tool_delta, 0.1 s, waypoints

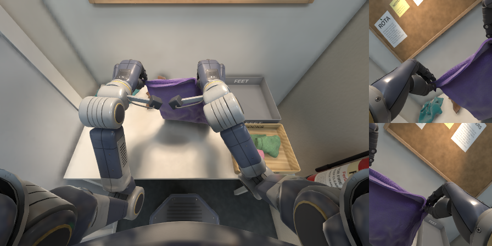R 57 355 397, -3 81 59, -4 -59 81, 4, tips 15 36 125, 21 54 127, 5 56 125, -13 48 121, -27 49 110. L -143 357 397, 4 81 59, -4 59 -81, 0, tips 15 -37 125, 22 -52 126, 4 -52 126, -13 -47 122, -27 -49 110. Base. Head 0 58. Camera 1508, 0 85 53, 100 0 0

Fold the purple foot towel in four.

R500523453503500500496t502520493i499486495m500496498r500500501l500501500 L500476454498500500500t502481493i497514494m501506496r500499500l500500500 B499500500 E501499
